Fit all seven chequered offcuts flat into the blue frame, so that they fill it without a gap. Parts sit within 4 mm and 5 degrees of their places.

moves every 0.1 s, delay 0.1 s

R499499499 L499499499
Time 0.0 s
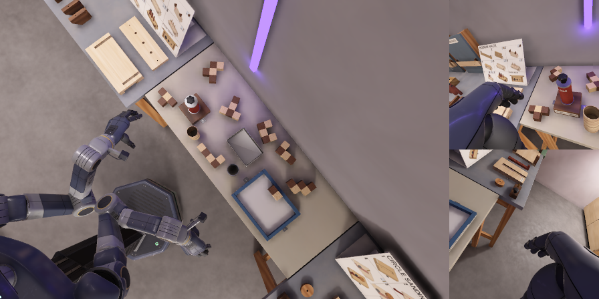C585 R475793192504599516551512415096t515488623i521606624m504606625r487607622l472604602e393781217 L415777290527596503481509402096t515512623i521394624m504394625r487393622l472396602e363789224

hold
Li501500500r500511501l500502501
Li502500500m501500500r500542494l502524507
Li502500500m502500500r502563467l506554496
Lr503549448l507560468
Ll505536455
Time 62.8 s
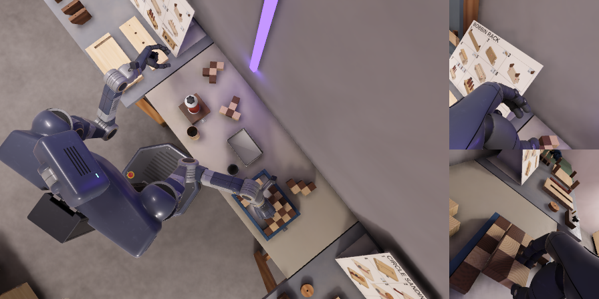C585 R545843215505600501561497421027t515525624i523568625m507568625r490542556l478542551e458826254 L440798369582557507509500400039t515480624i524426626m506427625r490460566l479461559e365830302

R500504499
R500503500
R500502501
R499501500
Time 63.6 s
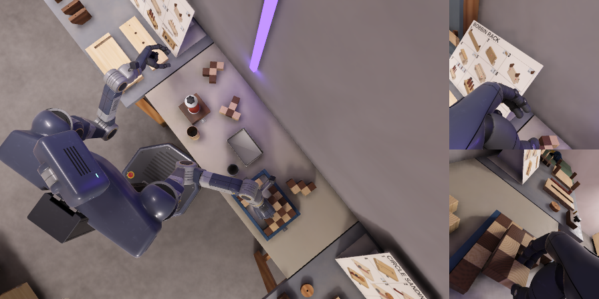C585 R546846214506600500562497421027t515525624i523568625m507568625r490542556l478542551e456827252 L440798369582557507509500400039t515480624i524426626m506427625r490460566l479461559e365830302

R500509499
R500509499
R499508499
R499506500
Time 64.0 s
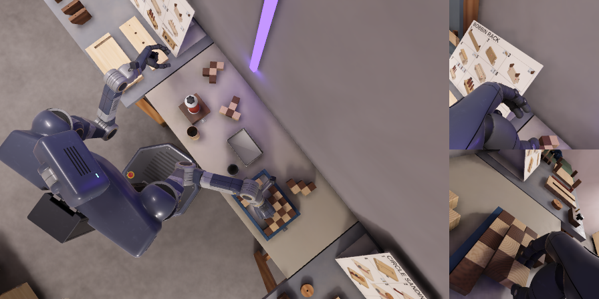C585 R546850214506600500561497421027t515525624i523568625m507568625r490542556l478542551e455827251 L440798369582557507509500400039t515480624i524426626m506427625r490460566l479461559e365830302

R499503500t503524493i499487496m499487495r500501500
hold
hold
R499499499
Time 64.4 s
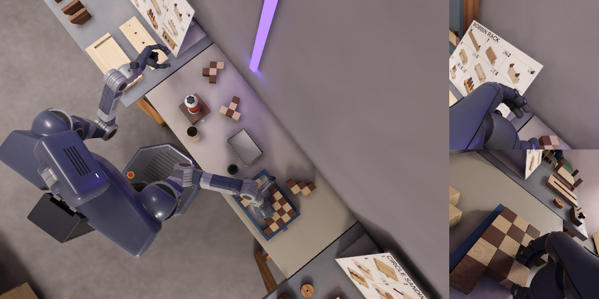C585 R546852214506600500561497421028t515525624i524567625m506567625r490542556l478542551e454828250 L440798369582557507509500400039t515480624i524426626m506427625r490460566l479461559e365830302

hold
Rt502518495i499490497m499490496
Rt500506499i500497499m500497499
Rt500499500i500501500m500501500
Rt500498500i500502500m500502500
Rt500497500i500503500m500503500
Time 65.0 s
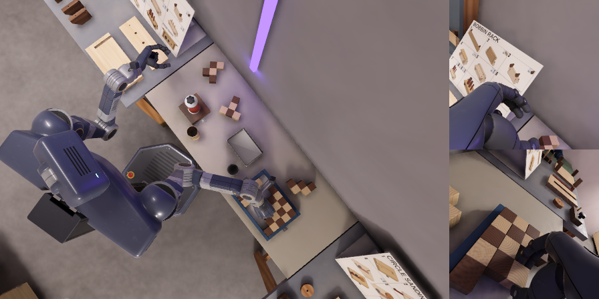C585 R546852214506600500561497421031t515523624i524569625m506569625r490543556l478542551e454828250 L440798369582557507509500400039t515480624i524426626m506427625r490460566l479461559e365830302

Rt500497500i500504500m500504500
Rt500497500i500504500r500500503l500499504
Rt500499500m500502500r500499504l500499503
R499498500i499501500m500501500r500498507l501498505
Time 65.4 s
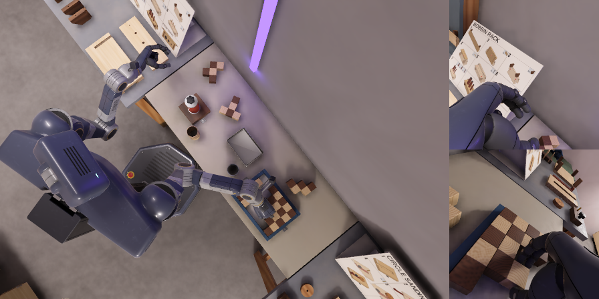C585 R546852214506600500561497421038t515520624i524573625m506573625r490542557l478541552e454828250 L440798369582557507509500400039t515480624i524426626m506427625r490460566l479461559e365830302

R499489500l500500503
R501477500t500497500i500504500m500504500r500500503l500500503
R510470504501500499500t500488500i500512500m500512500r500500502l500500502
R520469509503500498500t500480500i500519500m500520500r500500502
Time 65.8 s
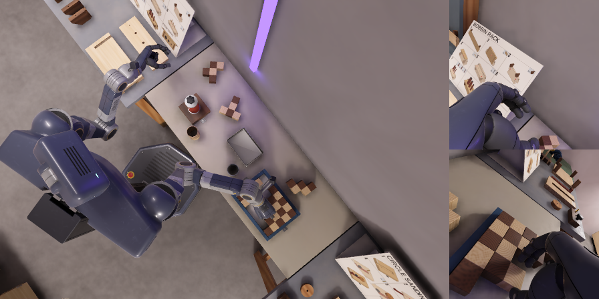C585 R546847214506600500561497421040t515519624i524575625m506574625r490541563l478540557e456827252 L440798368582557507509500400039t515480624i524426626m506427625r490460566l479461559e365830302

R533479513504500496500i500515500l500500501
R542492517504501495500r500500501l501500501e532479520
R546500519504501495500
R547502520505501495500
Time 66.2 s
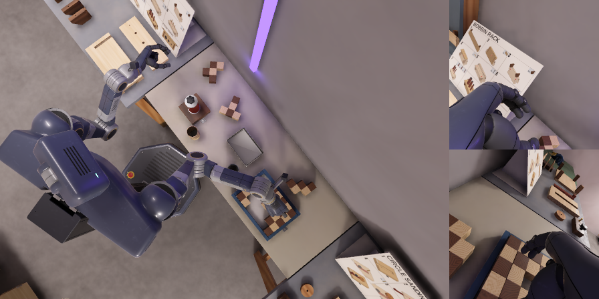C585 R563839221511599506560498420079t515500624i524594626m506594625r490541566l479540559e473816263 L440798369582557507509500400039t515480624i524426626m506427625r490460566l479461559e365830302

R546503519505501495500l500499501
R544503519504501495500
R538506517504501495500
R531509514504500495500
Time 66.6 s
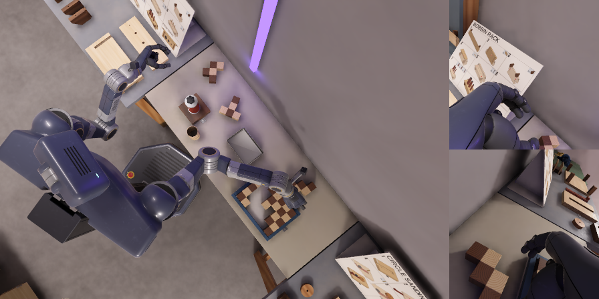C585 R583840229517598512559500419080t515499624i524594626m506594625r490541566l479539559e485809264 L440798368582557507509500400039t515480624i524426626m506427625r490460566l479461559e365830302

R521512510
R511513505501500498500
R504509502
hold
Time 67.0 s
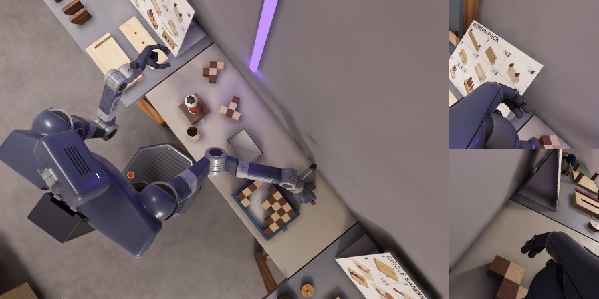C585 R592845233521597515559500419080t515499624i524594626m506594625r490541566l479539560e488807262 L440798368582557507509500400039t515480624i524426626m506427625r490460566l479461559e365830302

hold
hold
hold
R498505500
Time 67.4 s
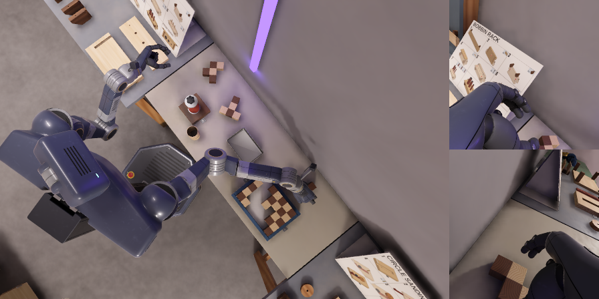C585 R592846233521597515559500419080t515499624i524594626m506594625r490541566l479539560e488807262 L440798368582557507509500400039t515480624i524426626m506427625r490460566l479461559e365830302

R498511499500501500500
R498516499
R499519499
R499516500
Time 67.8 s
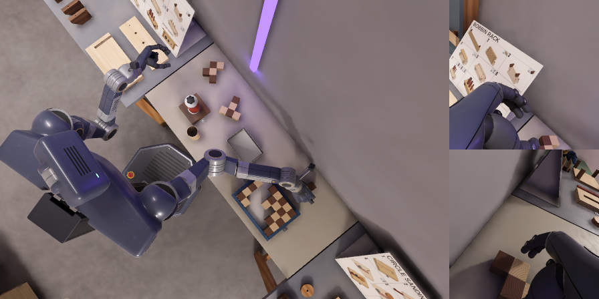C585 R592852233521597515558500419080t515499624i524594626m506594625r490541566l479539560e487809261 L440798368582557507509500400039t515480624i524426626m506427625r490460566l479461559e365830302

R499511500
hold
R498501499
hold
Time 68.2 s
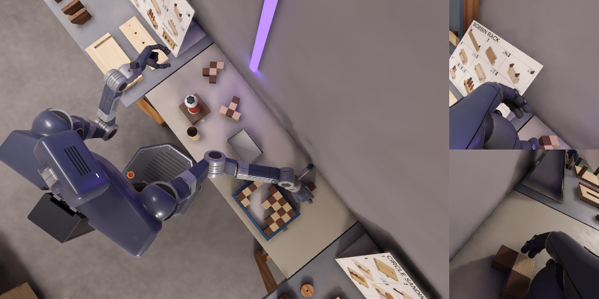C585 R592856233521597515558500419080t515499624i524594626m506594625r490541566l479539560e487810260 L440798368582557507509500400039t515480624i524426626m506427625r490460566l479461559e365830302

Rt500505500i500496500m500495500
hold
Rt500505500i500496500m500495500
Rt500505500i500496500m500495500
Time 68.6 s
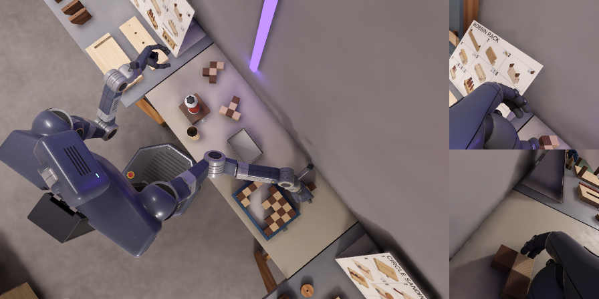C585 R591856233521597515558500419071t515504624i524590626m506589625r490541566l479539560e487810260 L440798368582557507509500400039t515480624i524426626m506427625r490460566l479461559e365830302

Rt500505500i500496500m500495500
Rt500504500i500496500m500495500
Rt500499500i500496500m501500500
Rt500503500i500499500m500499500
Rt501512500i499497500m500495499r500500498l500501498
Rt501520499i499494500m499491499r500500497l501500497
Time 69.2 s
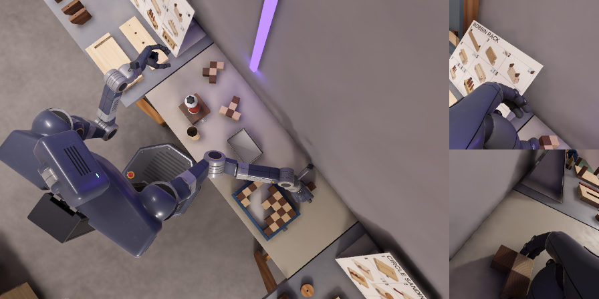C585 R591856233521597515558500419064t515507624i524586626m506586625r490541565l478539559e487810260 L440798368582557507509500400039t515480624i524426626m506427625r490460566l479461559e365830302

R499496500t501520499i499492500m500490499r500500497l501501497
R499492500t501520498i500490499m500489498r500500497l501501497
R499487500r500500497
R499482500r500500497l500500498
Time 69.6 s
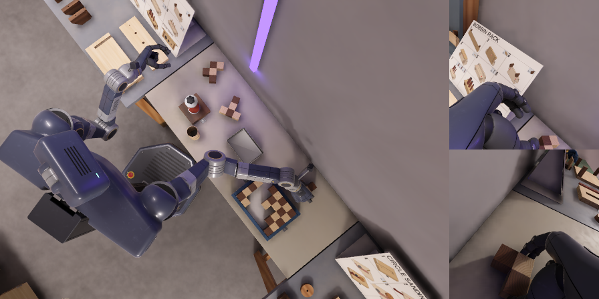C585 R591853233521597515558500419062t515508625i524585625m506585625r490541561l479540555e487809260 L440798368582557507509500400039t515480624i524426626m506427625r490460566l479461559e365830302

R499480500i499491500r500500497l500500498
R498482500
R498487499r500501497l500501498
R499493499
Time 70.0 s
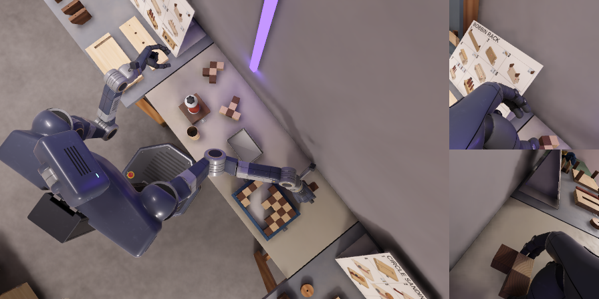C585 R591847233521597515558500419062t515508625i524585625m506585625r490540559l479540553e488808261 L440798368582557507509500400039t515480624i524426626m506427625r490460566l479461559e365830302

hold
Rt500520498r499501499l500501499
hold
R496494503500498500500
R492484507500496500500e495498509
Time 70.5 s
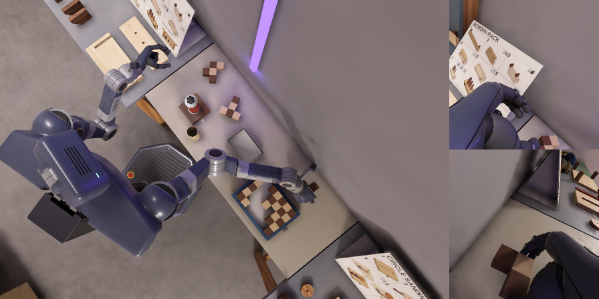C585 R592846233521597515558500419062t515508624i524585625m506585625r490542556l478542551e488808262 L440798368582557507509500400039t515480624i524426626m506427625r490460566l479461559e365830302

R484481517500491500500
R475485529500484500500
R468491537500479500500
R465495541500477500500
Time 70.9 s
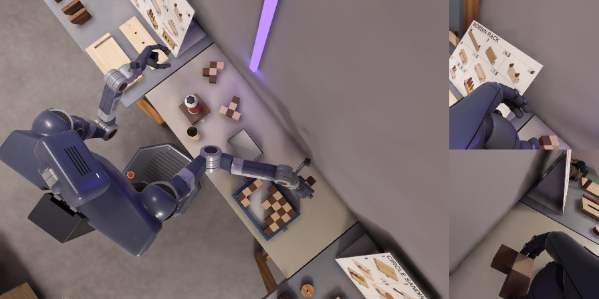C585 R585840241519597518569500428062t515508624i524585625m506585625r490542556l478542551e482810266 L440798368582557507509500400039t515480624i524426626m506427625r490460566l479461559e365830302

R464497542500476500500
R464498542500476500500
R464498542500476500500
R464498543500476501500
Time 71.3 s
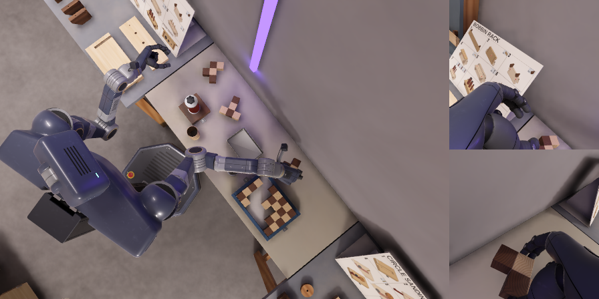C585 R568839261511597523592499460062t515508624i524585625m506585625r490542556l478542551e464820264 L440798369582557507509500400039t515480624i524426626m506427625r490460566l479461559e365830302

R464498543500476501500
R465498543500476501500
R465498543500476501500e483506493
R464498543501476501500e485504495
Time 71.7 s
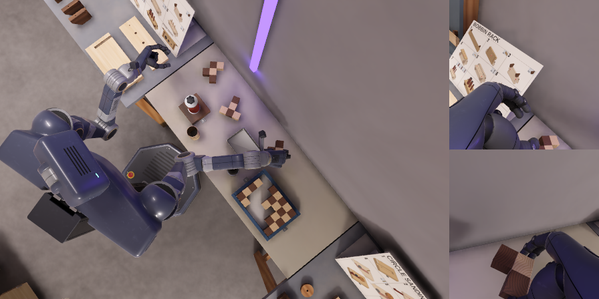C585 R552838280502597524600499495062t515508624i524585625m506585625r490542556l478542551e455824259 L440798369582557507509500400039t515480624i524426626m506427625r490460566l479461559e365830302

R464498543501476501500
R465498543500476500500
R465498543500476500500
R465497543500476500500
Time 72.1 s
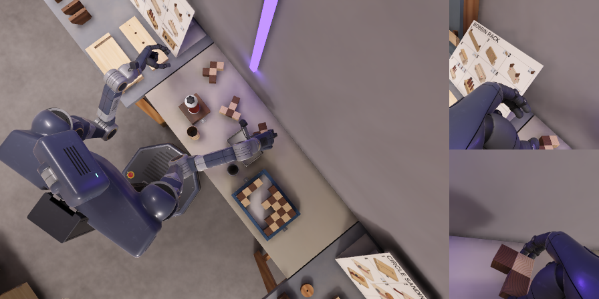C585 R536838299493597523595499531062t515508624i524585625m506585625r490542556l478542551e450825257 L440798369582557507509500400039t515480624i524426626m506427625r490460566l479461559e365830302

R464497543500477501500
R464497543501477501500
R465498543501476500500
R465498543500476500500e499494514
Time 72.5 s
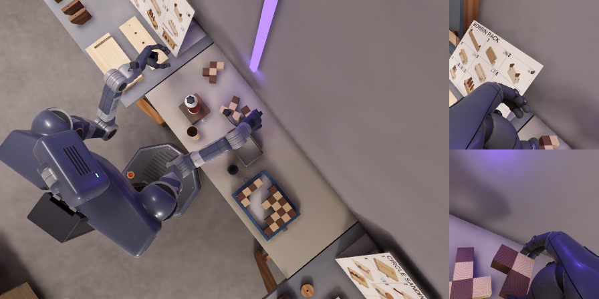C585 R521837318485597520578500562062t515508624i524585625m506585625r490542556l478542551e449824259 L440798369582557507509500400039t515480624i524426626m506427625r490460566l479461559e365830302

R464497543500477500500e499492517
R464497543500477500500
R467497540500478500500
R471497535501480500500
